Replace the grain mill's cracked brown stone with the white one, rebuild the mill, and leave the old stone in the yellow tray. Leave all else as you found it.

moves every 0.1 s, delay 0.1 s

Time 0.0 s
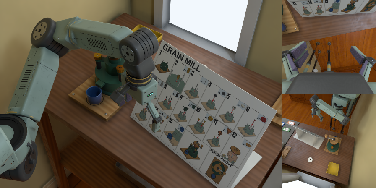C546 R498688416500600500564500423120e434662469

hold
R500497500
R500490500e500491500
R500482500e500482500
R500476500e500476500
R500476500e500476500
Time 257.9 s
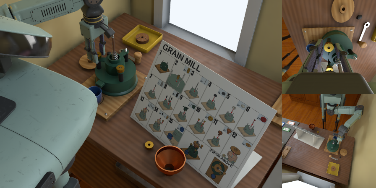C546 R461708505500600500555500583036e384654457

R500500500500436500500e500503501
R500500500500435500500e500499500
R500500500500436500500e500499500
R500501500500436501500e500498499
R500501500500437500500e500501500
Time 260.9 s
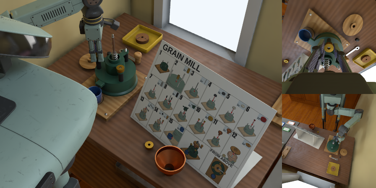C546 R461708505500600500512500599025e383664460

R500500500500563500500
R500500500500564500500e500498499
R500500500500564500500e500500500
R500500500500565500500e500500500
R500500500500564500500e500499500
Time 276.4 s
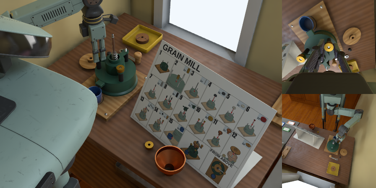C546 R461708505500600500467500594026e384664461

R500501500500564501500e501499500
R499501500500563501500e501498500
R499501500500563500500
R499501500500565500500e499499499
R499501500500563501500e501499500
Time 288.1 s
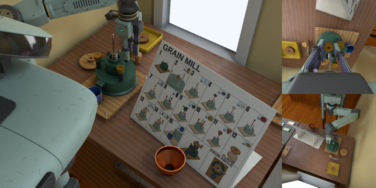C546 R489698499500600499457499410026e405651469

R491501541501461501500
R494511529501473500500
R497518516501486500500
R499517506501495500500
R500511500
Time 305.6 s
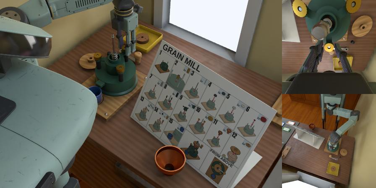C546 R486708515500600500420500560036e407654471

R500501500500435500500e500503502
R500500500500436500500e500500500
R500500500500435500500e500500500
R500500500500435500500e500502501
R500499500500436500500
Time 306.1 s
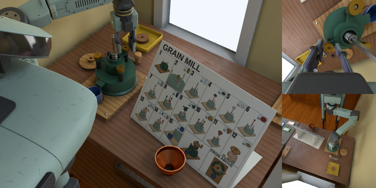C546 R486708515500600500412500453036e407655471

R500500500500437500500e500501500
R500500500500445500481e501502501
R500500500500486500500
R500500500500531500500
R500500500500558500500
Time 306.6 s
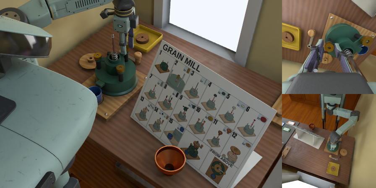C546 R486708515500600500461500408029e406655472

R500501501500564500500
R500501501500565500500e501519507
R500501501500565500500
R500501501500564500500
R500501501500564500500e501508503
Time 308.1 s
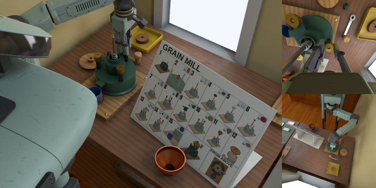C546 R486708515500600500557500582026e406664475

R500501500499564500500e499498499
R500501500500564500500
R500501500500564500500e500504501
R500501500500564500500e500497499
R500501500500563500500
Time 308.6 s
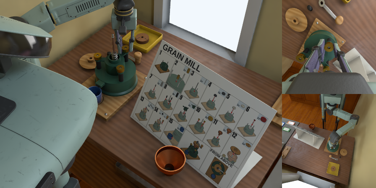C546 R486708515500600500599500485026e406665475

R500501500500560500500
R500501500500540500500
hold
hold
hold
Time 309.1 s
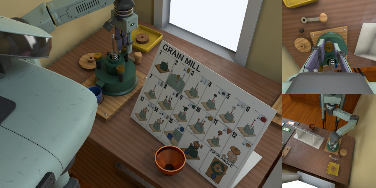C546 R486708515500600500567500426026e407666475

R500500501500475500510
R500500501500450500500
R500500501500436500500
R500500500500436500500e499484495
R500500500500436500500
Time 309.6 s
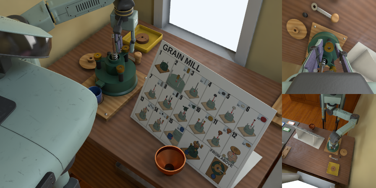C546 R486708515500600500598500483036e406663475

R500500500500437500500
R500500500500437500500
R500499500500436500500
R500499500500435500500e500493497
R500499500500436500500e500497499
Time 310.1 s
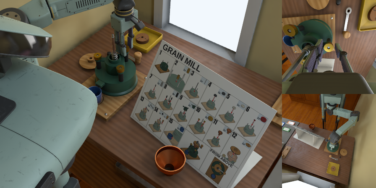C546 R486708515500600500559500581036e407656472

R500500500500437500500
R500500500500438500500e500500500
R499500500500436500500
R500501500500436500500e500505502
R500500500500435500500e499501500
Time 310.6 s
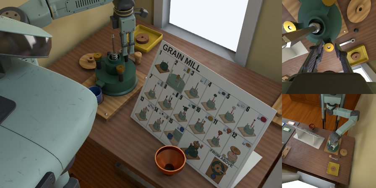C546 R485708515500600500453500588036e407654471

R501500499500437500500e500500500
R499499500500437501500e500500500
R500499500500437500500
R500500500500436500500e500503501
R500500500500436500500
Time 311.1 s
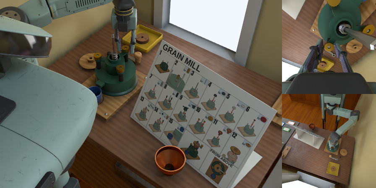C546 R486708515500600500400500496036e407654471

R500501500500436500500e500505502
R499500500500437501500e500501501
R500500500500437500500
R500499500500445500481e500500500
R500500500500487500500
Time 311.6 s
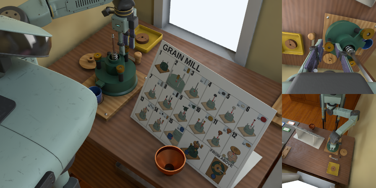C546 R485708515500600500460500408036e407654471

R501501500500532500500e499519507
R500500500500558500500
R501500501500564500500
R501500501500564500500
R501500501500564499500
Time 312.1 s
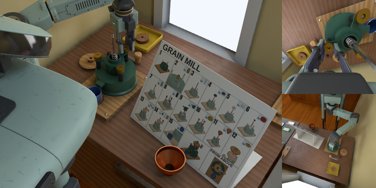C546 R485708515500600500413500451026e406660474

R501500501500564499500
R501500501500565499500e500503501
R501500500500563499500
R501500500500564499500
R501500500500564499500e501502501
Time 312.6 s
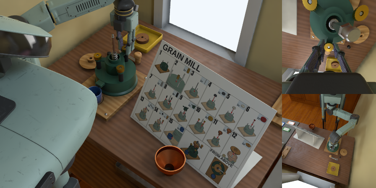C546 R485708515500600500418500557026e407664475

R500500500500564499500e499495498
R500500500499563499500
R500500500499563500500e500503501
R500500500500563500500e500496499
R500500500500565500500
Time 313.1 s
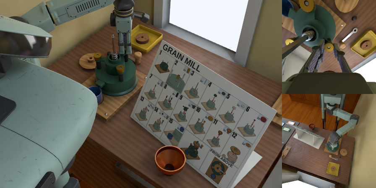C546 R486708515500600500516500599026e406665475

R500500500500563500500
R500500500500563500500e501498500
R500500500500564500500
R500500500500564500500e501502501
R500500501500563500500e501498500
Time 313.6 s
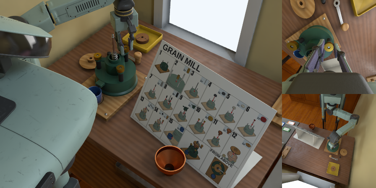C546 R486708515500600500596500529026e406665475

R500500501500564500500e500496499
R500500501500563500500
R500500501500559500500
R500500501500540500500
R500500501500517500500
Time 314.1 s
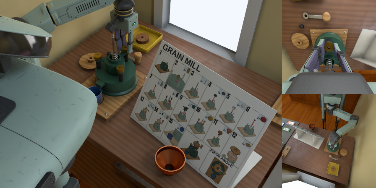C546 R486708515500600500572500430026e407666475

hold
hold
R500500501500501500512
hold
hold
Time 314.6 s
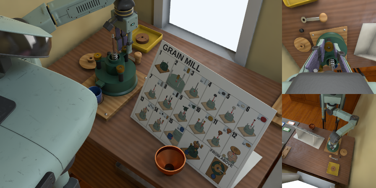C546 R486708515500600499567500426027e407667476

hold
hold
hold
R500499500
R500494500
R500486499
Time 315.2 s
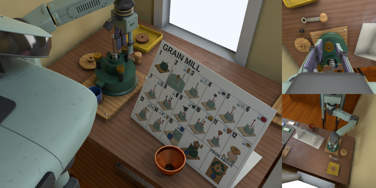C546 R486708515500600499567500426038e407667476

R501474497
R502466493501499500500
R506466481501497499500
R510475467501496499500
R515489456502495498500
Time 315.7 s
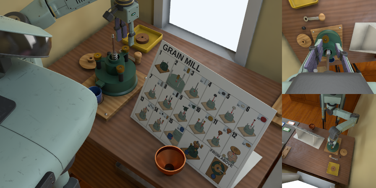C546 R487694510501600501569500427038e408660474

R518500448502494498500e494491494
R518507445501493498500e494491494
R518509445501493498540e499491496
R518509444502493498540
R518509444502493498540
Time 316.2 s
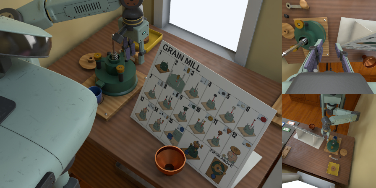C546 R496695483504600505576501435040e406655471

R518509445501493498540
R519509444501493498540e518496506
R519509445501494498540e525501510
R518509445502494498539e532505513
R518509445502493498500e539501511
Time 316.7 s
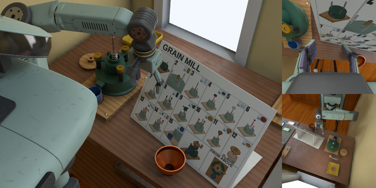C546 R505699455506599510583501445080e414651473

R518509445502493498500e546501510
R519509444502494498500e553497507
R519509443502494498500e560498504
R519509444502493498500e565498499
R518509446501493498500e569503495
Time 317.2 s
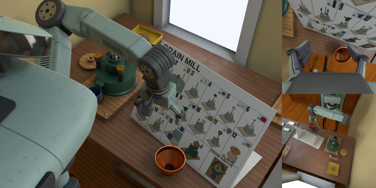C546 R514704427507598516590501456106e439650477

R516512451501494499500e563498489
R514515458501496499500e556502487
R509517472501497499500e541512493
R504517488e522516500
R501512497e508511502
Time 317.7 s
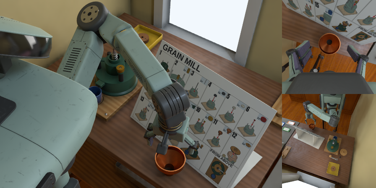C546 R521711407507598520593500464106e469651472

R501506499
hold
hold
hold
R500508500
R499518500
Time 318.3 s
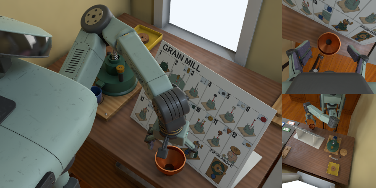C546 R521713406508598519593500463106e471654473

R499526500
R499529500
R500525499
R500517499
R500509500
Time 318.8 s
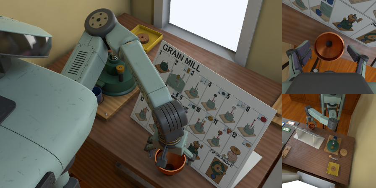C546 R521725406507598519593500464106e473658473

hold
R500500500
R500499500500500500480
R500500500
R500500500
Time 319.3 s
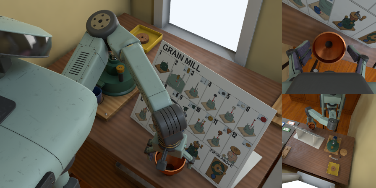C546 R521727406508598519593500463106e473659474

hold
hold
hold
hold
R500500500500500500495
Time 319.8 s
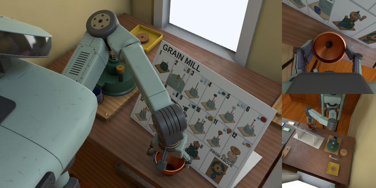C546 R521727406508598519593500463090e474659473

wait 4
R500493500
R500485501
R498474505
R495468511
R489466525
R483468538
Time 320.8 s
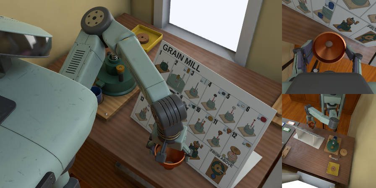C546 R520718408508598519593500463090e469656474

R479471545500499500500
R477472547
R478472547501498501500e439495502
R478472548e441494497
R478472548e442492492
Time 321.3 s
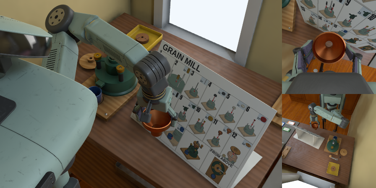C546 R510703430508598518593499464090e440657480

R478473547e446493489
R478472547501499500500e453495488
R478472547e456492484
R478471548500499500500e462494485
R479472547e468489483
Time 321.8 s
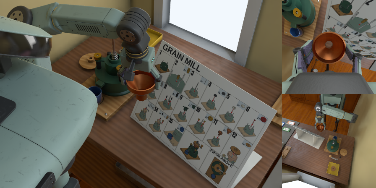C546 R499689454508598519594499465090e413655474

R479472547501498500500e472488482
R479473546e479492486
R478471547e485496490
R478471548e487487486
R478472548501499500500e490485486
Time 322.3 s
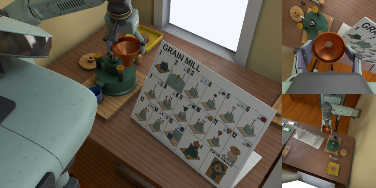C546 R488674478507598519594499467090e400651467

R478472546501498500500e496489491
R481478541e501496498
R485487535e502498500
R491506523
R495525513
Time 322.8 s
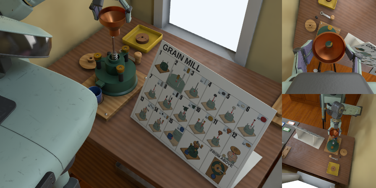C546 R477662500507598519595499468090e398647463

R499542505
R500548501
R500548499e488519501
R500543499e488507495
R500532500e491501494
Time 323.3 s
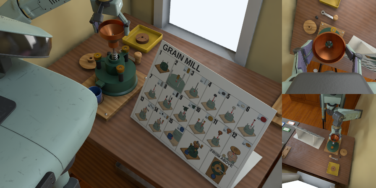C546 R476682503507598520595500469090e392657465

R500519500
R500509499500500500500
R500504500
hold
hold
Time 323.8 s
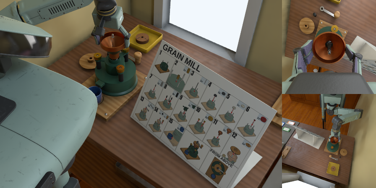C546 R476692503507598520595500469090e390658463

hold
R500499499
R500500499
R500502499
R500504499
R500505499
R500506500
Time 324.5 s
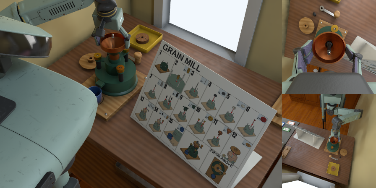C546 R476693503507598520595500469090e389658463

R500506500
R500506500
R500505500
R500503500
hold
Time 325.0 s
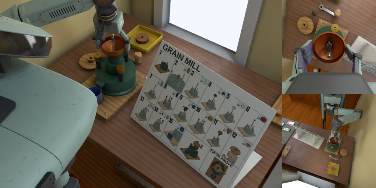C546 R476696503507598520595500469090e389660463

hold
R500500500500500500515
hold
hold
hold
hold
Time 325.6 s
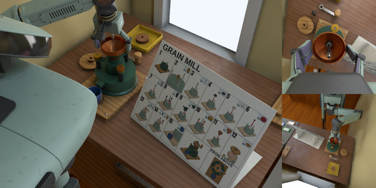C546 R476696503507598520595500469102e389660463

hold
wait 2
R500494500
R499487500500500500460
R499476501500499500460
R497469503499498500460
